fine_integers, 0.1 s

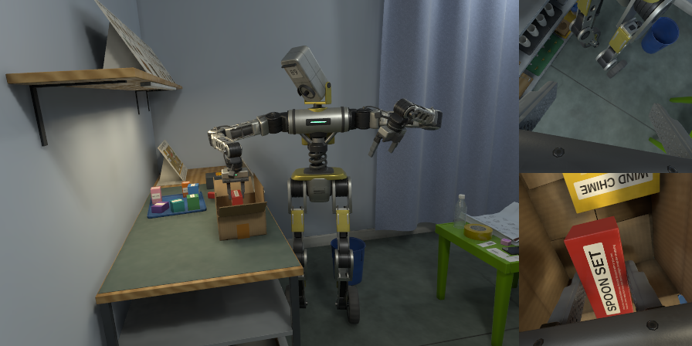R 401 -365 115, -13 -5 -99, 30 -96 1, 45. L 323 254 275, -40 -31 -87, -61 79 0, 110. Base. Camera 1805 -36 556, -96 -15 -23, -14 99 -6
40109,-36512,11514,30732,4633,-2107,4521,32346,25440,27509,8560,-24925,2270,11000,0,0,0

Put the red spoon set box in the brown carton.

40041,-36586,7314,30747,4702,-2135,4034,32363,25453,27492,8558,-24923,2268,11000,0,4,1
